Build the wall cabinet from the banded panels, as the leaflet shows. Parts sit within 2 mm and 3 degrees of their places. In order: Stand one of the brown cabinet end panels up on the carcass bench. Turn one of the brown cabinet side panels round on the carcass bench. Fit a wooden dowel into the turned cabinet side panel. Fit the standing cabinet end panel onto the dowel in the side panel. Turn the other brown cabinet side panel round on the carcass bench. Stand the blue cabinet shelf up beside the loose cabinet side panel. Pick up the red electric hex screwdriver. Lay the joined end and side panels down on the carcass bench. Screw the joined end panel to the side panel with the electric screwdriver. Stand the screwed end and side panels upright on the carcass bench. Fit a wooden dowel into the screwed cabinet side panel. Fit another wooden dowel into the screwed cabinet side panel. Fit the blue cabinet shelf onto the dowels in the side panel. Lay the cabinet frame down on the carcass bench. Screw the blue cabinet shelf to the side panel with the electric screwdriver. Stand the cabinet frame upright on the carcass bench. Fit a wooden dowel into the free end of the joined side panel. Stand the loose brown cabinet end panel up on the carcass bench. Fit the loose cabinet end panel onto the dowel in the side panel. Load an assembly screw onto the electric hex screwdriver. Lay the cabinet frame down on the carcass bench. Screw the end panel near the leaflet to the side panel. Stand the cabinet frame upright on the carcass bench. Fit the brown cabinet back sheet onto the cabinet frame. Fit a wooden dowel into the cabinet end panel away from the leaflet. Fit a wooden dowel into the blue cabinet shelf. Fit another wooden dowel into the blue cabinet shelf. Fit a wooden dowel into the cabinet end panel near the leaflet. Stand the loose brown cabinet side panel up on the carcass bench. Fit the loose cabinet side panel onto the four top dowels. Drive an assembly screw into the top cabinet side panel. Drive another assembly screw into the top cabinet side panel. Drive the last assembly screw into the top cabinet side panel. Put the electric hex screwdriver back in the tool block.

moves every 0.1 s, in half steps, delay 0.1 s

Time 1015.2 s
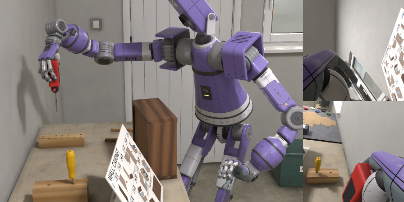C517 R403601653523596486459496409031t494522620i524563624m506573626r485567622e444591730 L564684587450524417524596514034t515478624i521429625m504428626r487428621e645644645

B535534499
B537536500
B538536500
B539537499
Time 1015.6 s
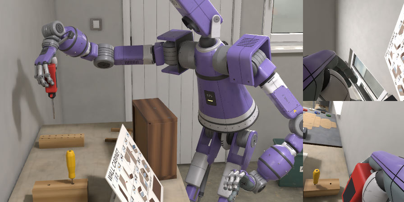C517 R404601632523596486459496409031t494522620i524563624m506573626r485567622e445591709 L566684566450525417524596514034t515478624i521429625m504428626r487428621e647644624

B538536499
B537535500
B536534500
B532531499
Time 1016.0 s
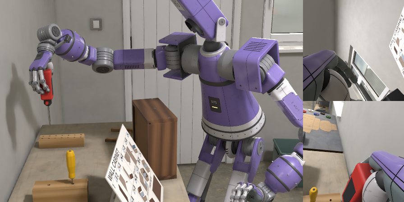C517 R406601609523596486459496409031t494522620i524563624m506573626r485567622e447591686 L567684543450525417524596514034t515478624i521429625m504428626r487428621e648644600

B530529499
B526525500
B523522500
B519518500
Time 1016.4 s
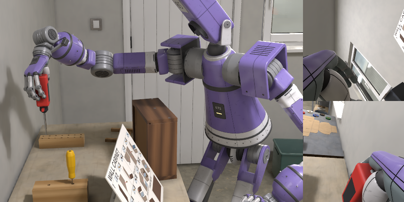C517 R407601590523596486459496409031t494522620i524563624m506573626r485567622e448591667 L568684524450525417524596514034t515478624i521429625m504428626r487428621e649644581

B515514499
B509509500
B504504500
hold
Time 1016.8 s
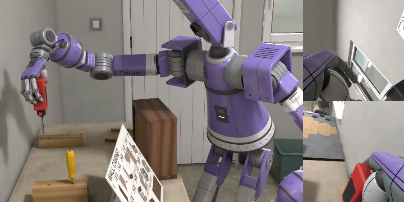C517 R408601580523596486459497409031t494522620i524563624m506573626r485567622e449591658 L569684514450525417524596514034t515478624i521429625m504428626r487428621e650644572

hold
hold
hold
hold
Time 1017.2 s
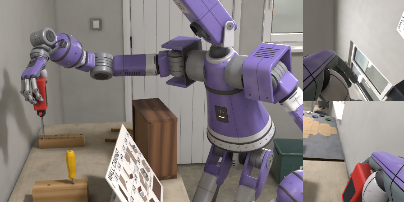C517 R408601581523596486459496409031t494522620i524563624m506573626r485567622e449591658 L569684515450525417524596514034t515478624i521429625m504428626r487428621e650644572

hold
R502516501 L497480491507498496500
R502538499 L491458481517496492500
R503562497 L488440471526494491500
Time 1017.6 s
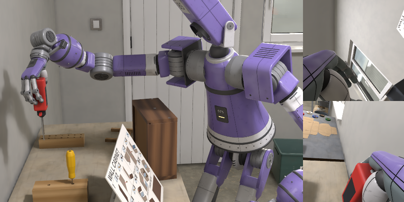C517 R408602581523596486459496409031t494522620i524563624m506573626r485567622e449592658 L568683514451527417525595516034t515478624i521429625m504428626r487428621e651643571

R503578497 L485428466529494488500
R503588497 L481422465531494486500
R503586497 L481422465531494488500
R503580497 L481422465533494489500e513442448
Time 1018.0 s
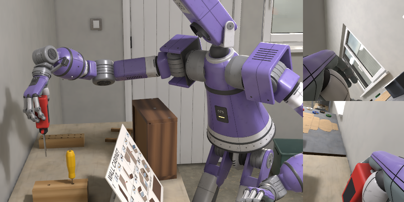C517 R408619580522596486459496409031t494522620i524563624m506573626r485567622e450599663 L565668507458548423532587537034t515478624i521429625m504428626r487428621e659632566

R502566499 L482422463533494489500e503434432
R502550501 L482424463531494486500e494430427
R499536502 L482424463531492486500e485424423
R500516500 L484428464533492487500e479426431
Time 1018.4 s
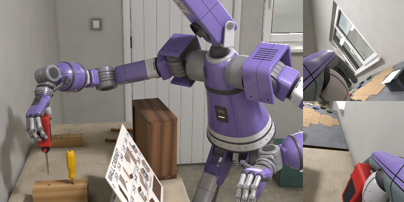C517 R409635580523596486459496409031t494522620i524563624m506573626r485567622e452606665 L561651499466569436538572558034t515478624i521429625m504428626r487428621e660617552

R500504500 L484424462533492487500
L484426462533492487500
L484426462533492487500
L484428464533494487500
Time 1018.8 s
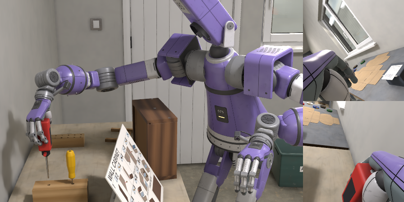C517 R409637580523596486459496409031t494522620i524563624m506573626r485567622e452606665 L558635491478586453540552576034t515478624i521429625m504428626r487428621e654606540

L481428465531494488500
L483444474524496490500
L489460482516498494500
L496478493509500498500
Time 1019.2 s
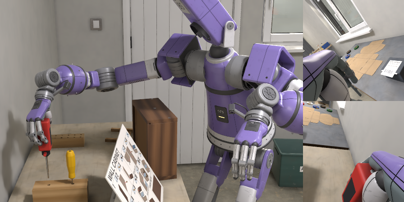C517 R409637580522596486459496409031t494522620i524563624m506573626r485567622e452606665 L555622485488596473540530587034t515478624i521429625m504428626r487428621e640611530

L499492498502500499500
hold
hold
R500508500
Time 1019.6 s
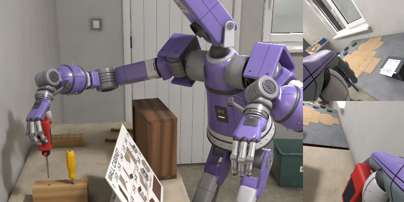C517 R409637580523596486459496409031t494522620i524563624m506573626r485567622e452606665 L554619484489597477540525588034t515478624i521429625m504428626r487428621e637611528

R499520502 L502500501
R499524502
R499520502500498500500
R499512502
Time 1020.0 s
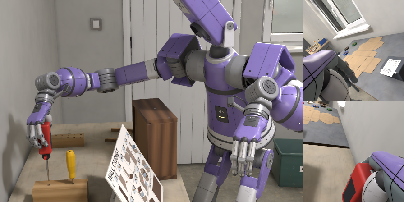C517 R409641580523596486459496409031t494522620i524563624m506573626r485567622e452608666 L554619484489597477540526588034t515478624i521429625m504428626r487428621e637611528

hold
hold
hold
R500500500
R500504500
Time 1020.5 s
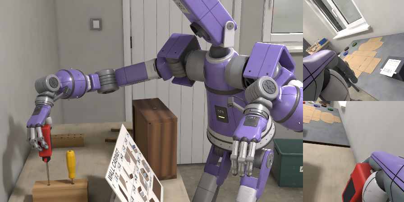C517 R409643580523596486459496409031t494522620i524563624m506573626r485567622e452608665 L554619484489597477540526588034t515478624i521429625m504428626r487428621e637611528

R500508500
R500508500
R500508500
R500508500
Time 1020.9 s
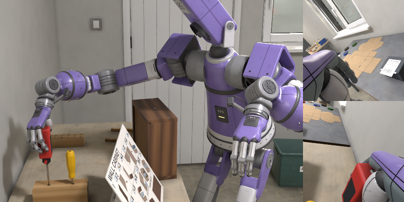C517 R409645580523596486459496409031t494522620i524563624m506573626r485567622e453609665 L554619484489597477540526588034t515478624i521429625m504428626r487428621e637611528

R500508500
R500508500
R500510500
R500510500
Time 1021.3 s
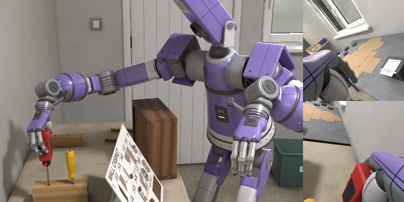C517 R408647580523596486459497409031t494522620i524563624m506573626r485567622e453610665 L554619484489597477540526588034t515478624i521429625m504428626r487428621e637611528

R500508500
R500506500
R500508500
R500510500
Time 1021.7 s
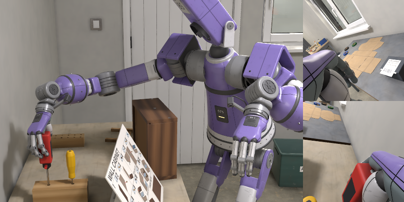C517 R408649580523596486459496409031t494522620i524563624m506573626r485567622e453611665 L554619484489597477540526588034t515478624i521429625m504428626r487428621e637611528

R500506500
hold
hold
R501508502500502500500e500496506
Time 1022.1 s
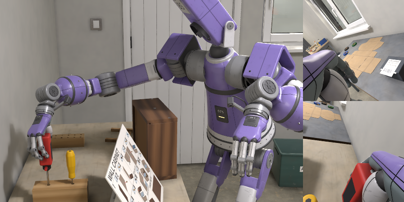C517 R408651580523596486459496409031t494522620i524563624m506573626r485567622e453612665 L554619484489597477540526588034t515478624i521429625m504428626r487428621e637611528

R501516502
R500520500
R500520500
R500518500
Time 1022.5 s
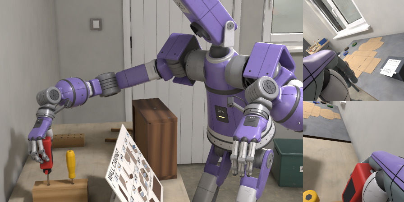C517 R409655580523596486459496409031t494522620i524563624m506573626r485567622e454612665 L554619484489597477540526588034t515478624i521429625m504428626r487428621e637610528

R502516501
R502510501
hold
hold
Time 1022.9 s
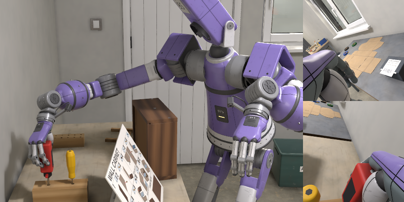C517 R409658580523596486459496409031t494522620i524563624m506574626r485567622e454614665 L554619484489597477540526588034t515478624i521429625m504428626r487428621e637610528

hold
R500500500
R500504500
R500506500
R499508502
R501508502
